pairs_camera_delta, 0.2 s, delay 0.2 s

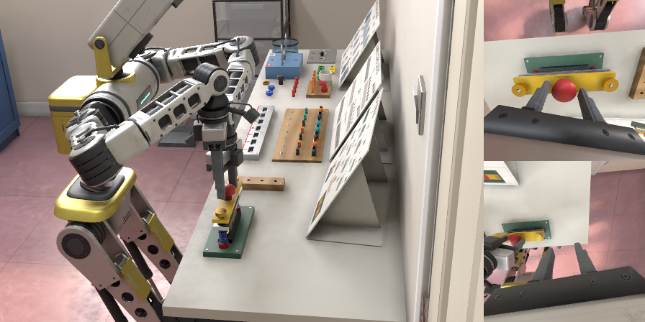R -52 18 1526, 5 89 45, -1 45 -89, 39. L -37 71 1768, 6 89 44, 44 -42 79, 55. Base. Camera 986, -5 -89 -45

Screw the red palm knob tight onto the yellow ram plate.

R: position x=+0 y=+0 z=+0 | L: position x=-1 y=-13 z=-7 rotation rx=+0.0 ry=-0.3 rz=-0.2 | base forward=+0 left=+0 turn_left=+0.0
